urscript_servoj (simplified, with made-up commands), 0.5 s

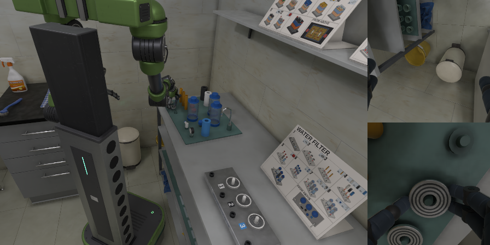R joints -21 24 63 -27 -55 -136, 645 -50 25, 0 0 -100, -97 24 0, 45, tips 0 -31 145, 12 32 147, -12 30 146. L joints 6 -32 144 -23 -109 -64, 301 256 156, 40 -17 -90, -51 78 -37, 126, tips 0 75 145, 12 -74 147, -12 -74 147. Torso joints 748. Base. Camera -696 -703 883, 77 32 -56, 40 -91 4
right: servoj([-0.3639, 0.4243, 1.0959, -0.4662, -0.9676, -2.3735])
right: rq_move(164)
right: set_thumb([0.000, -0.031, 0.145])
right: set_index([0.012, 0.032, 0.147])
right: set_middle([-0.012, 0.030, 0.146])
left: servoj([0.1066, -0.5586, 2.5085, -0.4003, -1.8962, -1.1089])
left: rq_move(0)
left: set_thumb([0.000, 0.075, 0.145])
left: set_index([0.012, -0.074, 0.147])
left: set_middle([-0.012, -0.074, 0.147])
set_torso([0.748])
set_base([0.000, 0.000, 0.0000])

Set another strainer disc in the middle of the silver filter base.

right: servoj([-0.3411, 0.3329, 1.4995, -0.4318, -1.2737, -2.4625])
right: rq_move(194)
right: set_thumb([0.000, -0.020, 0.142])
right: set_index([0.012, 0.022, 0.145])
right: set_middle([-0.012, 0.023, 0.145])
left: servoj([0.1059, -0.5597, 2.5092, -0.4004, -1.8960, -1.1080])
